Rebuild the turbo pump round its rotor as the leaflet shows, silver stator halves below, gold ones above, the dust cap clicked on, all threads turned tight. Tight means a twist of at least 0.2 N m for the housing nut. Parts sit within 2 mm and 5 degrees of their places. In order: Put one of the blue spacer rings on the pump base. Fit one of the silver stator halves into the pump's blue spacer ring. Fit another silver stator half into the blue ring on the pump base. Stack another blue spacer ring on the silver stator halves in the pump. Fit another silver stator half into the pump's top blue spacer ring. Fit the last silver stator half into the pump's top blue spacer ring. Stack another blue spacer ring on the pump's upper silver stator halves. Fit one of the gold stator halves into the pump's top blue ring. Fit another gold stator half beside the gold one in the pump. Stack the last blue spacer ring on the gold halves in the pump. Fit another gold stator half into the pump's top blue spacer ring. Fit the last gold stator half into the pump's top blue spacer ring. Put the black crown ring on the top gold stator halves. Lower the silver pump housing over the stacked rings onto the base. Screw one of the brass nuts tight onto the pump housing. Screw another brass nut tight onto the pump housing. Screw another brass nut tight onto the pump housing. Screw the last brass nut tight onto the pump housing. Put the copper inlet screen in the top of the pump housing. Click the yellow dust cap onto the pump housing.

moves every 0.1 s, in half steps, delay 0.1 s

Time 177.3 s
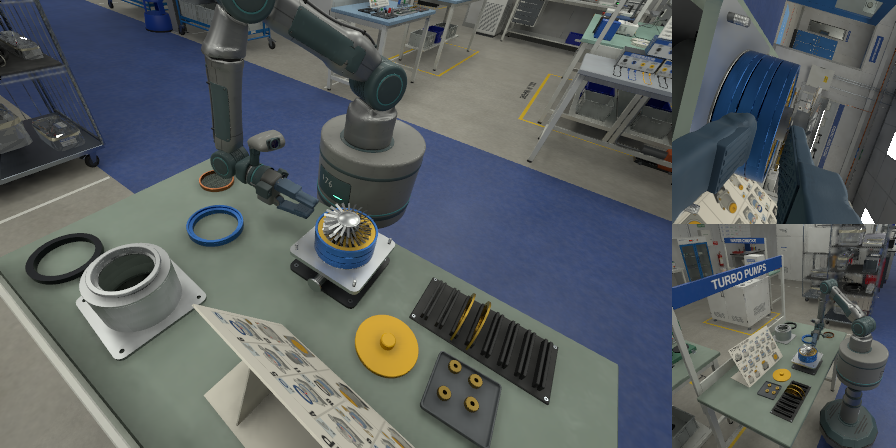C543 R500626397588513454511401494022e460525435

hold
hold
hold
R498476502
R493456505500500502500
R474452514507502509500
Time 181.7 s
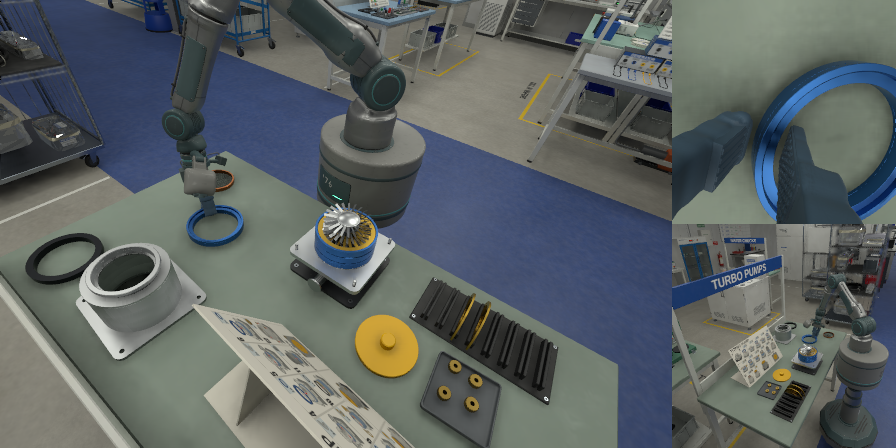C543 R425662420516596475549471418024e460516450

R502502500500500500503
R502502500500500500476
hold
hold
hold
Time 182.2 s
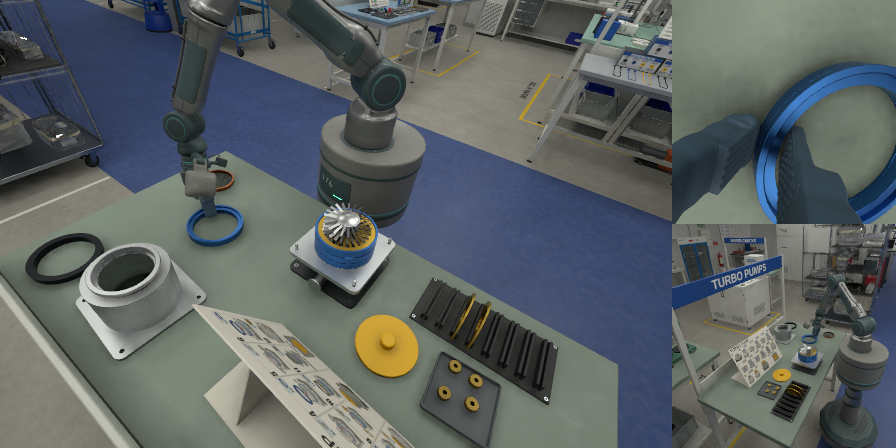C543 R425662420515596476549471418017e460517449

hold
hold
R502480500
R505462503498500500500
R511442521498502500500
R523438543498508498500
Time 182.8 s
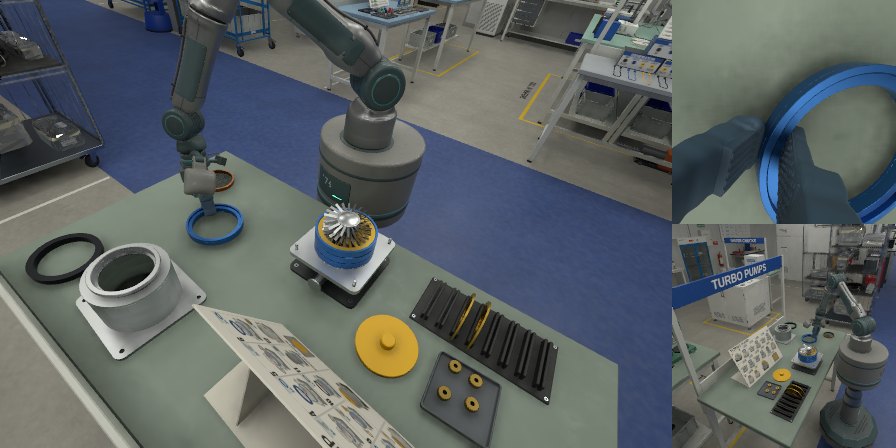C543 R425659420515596475549471418016e461514450

R533454570495514497500
R542480589495518497500
R547498598497520496500
R547500598500520498500
R547500598499522496500
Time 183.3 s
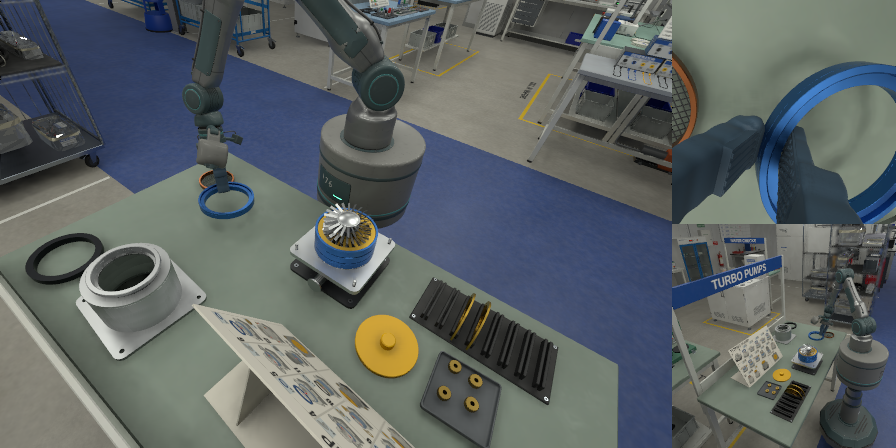C543 R433651438513595471538468413016e467504463

R547498598500524498500
R547498600502526498500
R547498600502526498500
R545500600502526500500
R545502598502528500500
